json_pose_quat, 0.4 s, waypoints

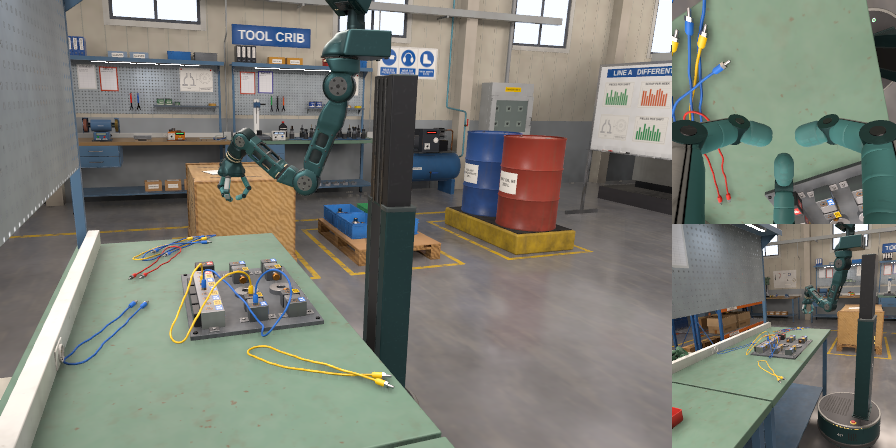R 440 -163 1035, 0 0 -100, -65 76 0, 24, tips 0 -21 136, 17 10 136, -18 10 137. Base. Camera 479 1734 1414, -22 -95 -24, -98 22 2
{"arm": {"position": [0.440, -0.163, 1.035], "rotation": [0.000, 0.347, -0.938, 0.002], "gripper": 0.024, "thumb": [0.000, -0.021, 0.136], "index": [0.017, 0.010, 0.136], "middle": [-0.018, 0.010, 0.137]}, "base": [0.000, 0.000, 0.000]}

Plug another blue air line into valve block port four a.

{"arm": {"position": [0.441, -0.164, 1.035], "rotation": [-0.001, 0.347, -0.938, 0.001], "middle": [-0.018, 0.011, 0.137]}, "base": [0.000, 0.000, 0.099]}
